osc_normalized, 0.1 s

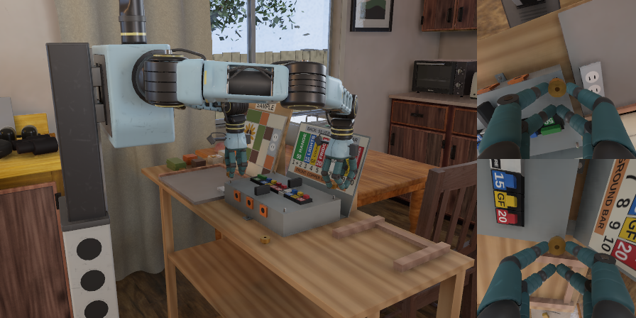R 567 -164 113, -1 0 -100, 96 27 -1, 20, tips 19 -17 131, 19 19 131, -19 7 127, -19 -9 127. L 372 118 98, 0 0 -100, 19 98 0, 20, tips 18 19 131, 19 -17 130, -19 -7 127, -19 7 127. Base. Camera -147 -1078 497, 39 88 -26, 91 -41 -2

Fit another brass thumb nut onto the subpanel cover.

[-0.001, -0.002, -0.004, 0.000, 0.000, 0.000, 0.92, 0.000, 0.000, 0.000, 0.000, 0.000, 0.000, 0.000, 0.000, 0.000, 0.000, 0.000, 0.000, 0.000, 0.000, 0.000, 0.000, 0.000, 0.000, 0.91, 0.000, 0.000, 0.000, 0.000, 0.000, 0.000, 0.000, 0.000, 0.000, 0.000, 0.000, 0.000, 0.000, 0.000, 0.000]
